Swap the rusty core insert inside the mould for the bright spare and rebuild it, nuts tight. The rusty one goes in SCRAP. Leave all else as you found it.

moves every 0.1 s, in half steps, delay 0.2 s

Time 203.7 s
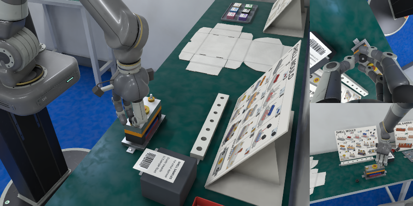C538 R479639411497600507453492588020t500482674i530502671m500525678r470502671e414512451

R496500508500486502500t500519492i500505502m500481494r500505502e487498478
R496500508502486500500t500516494i500505502m500484496r500505502e485500474
Rt500514494i500505501m500484495r500505501e488500484
R496500508500498500500t500513495i500504501m500483495r500504501
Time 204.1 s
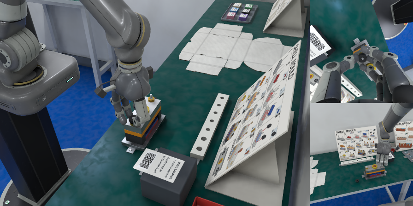C538 R479639412496600507443492582021t500480675i530508674m500525679r470507674e412512447

Rt500513495m500484495
Rt500515494r500501500
R496502506500508500500t500518493i500499500m500483494r500499500
R496502506500544500500
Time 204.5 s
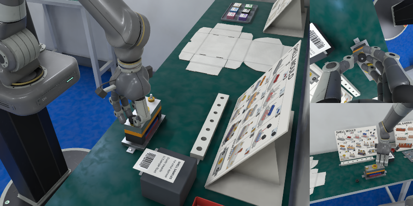C538 R479639412496600506442492581021t500479676i530511675m500524679r470511675e412512447

R496500506502584500500t500519492
R496500506502602500500t500518493
R498502506502604500500
R498500506500600500500t500517493
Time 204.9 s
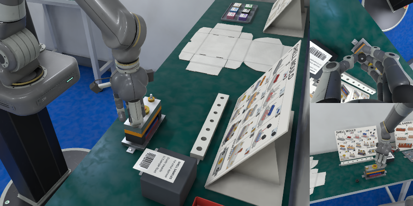C538 R478639412500600508491492599021t500479675i530510675m500524679r470510675e410511448

R498500506500598500500t500516493
R500500506502594500500t500516494i500501500m500484495r500501500
R502500506502592500500
R502500506500592500500
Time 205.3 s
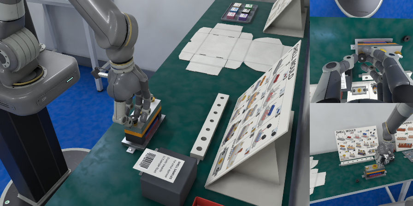C538 R478639412505600506560492580021t500479675i530510675m500524679r470510675e407511450

R502500506500590500500
R504502504500588500500
R504500504500586500500t500517493i500499500m500483494r500499500
R504500504500586500500
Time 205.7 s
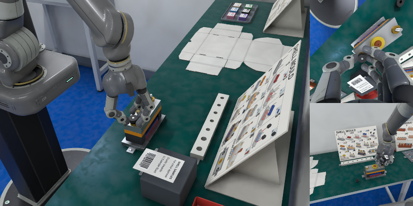C538 R478639412507600502597492524021t500479676i530511675m500524679r470511675e405510452

R504502502500586498500
R506500502500584498500
R506500500500584500500
R506500500500586500500
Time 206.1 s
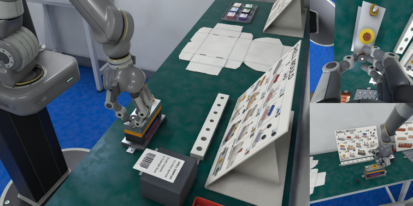C538 R478639413507600497592492461021t500479675i530510675m500524679r470510675e405510453

R504500498498586500500t500516494i500501500r500501500
R504500498498588500500
R504500498500590500500
R504500496500592500500e520504511
